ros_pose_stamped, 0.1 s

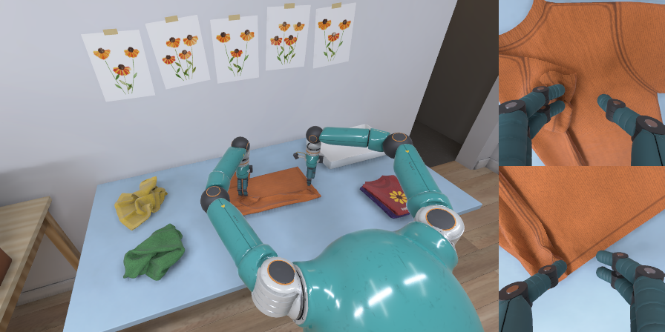R 616 -150 46, 0 1 -100, 81 -58 0, 37, tips 0 -28 146, 12 26 147, -12 26 147. L 668 150 43, 1 -1 -100, 89 -45 1, 41, tips 0 28 146, 12 -29 147, -12 -29 147. Base. Camera -197 360 843, 77 -21 -60, -31 -95 -6
right_pose: {position: {x: 0.6157, y: -0.1498, z: 0.0462}, orientation: {x: -0.889, y: -0.457, z: -0.002, w: 0.004}}
right_gripper: {position: 0.0366}
right_thumb: {thumb_x: 0.0000, thumb_y: -0.0279, thumb_z: 0.1457}
right_index: {index_x: 0.0115, index_y: 0.0259, index_z: 0.1466}
right_middle: {middle_x: -0.0115, middle_y: 0.0259, middle_z: 0.1465}
left_pose: {position: {x: 0.6680, y: 0.1495, z: 0.0426}, orientation: {x: 0.852, y: 0.524, z: 0.002, w: 0.005}}
left_gripper: {position: 0.0405}
left_thumb: {thumb_x: 0.0000, thumb_y: 0.0284, thumb_z: 0.1460}
left_index: {index_x: 0.0115, index_y: -0.0292, index_z: 0.1468}
left_middle: {middle_x: -0.0115, middle_y: -0.0292, middle_z: 0.1468}
base: {forward: 0.0000, left: 0.0000, turn_left: 0.000}

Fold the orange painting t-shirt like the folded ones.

right_pose: {position: {x: 0.6193, y: -0.1496, z: 0.0562}, orientation: {x: -0.889, y: -0.457, z: -0.002, w: 0.004}}
right_gripper: {position: 0.0360}
right_thumb: {thumb_x: 0.0000, thumb_y: -0.0276, thumb_z: 0.1457}
right_index: {index_x: 0.0115, index_y: 0.0264, index_z: 0.1467}
right_middle: {middle_x: -0.0115, middle_y: 0.0260, middle_z: 0.1465}
left_pose: {position: {x: 0.6711, y: 0.1488, z: 0.0516}, orientation: {x: 0.852, y: 0.523, z: 0.003, w: 0.005}}
left_gripper: {position: 0.0396}
left_thumb: {thumb_x: 0.0000, thumb_y: 0.0287, thumb_z: 0.1460}
left_index: {index_x: 0.0115, index_y: -0.0277, index_z: 0.1468}
left_middle: {middle_x: -0.0115, middle_y: -0.0289, middle_z: 0.1467}
base: {forward: -0.0001, left: 0.0001, turn_left: 0.000}
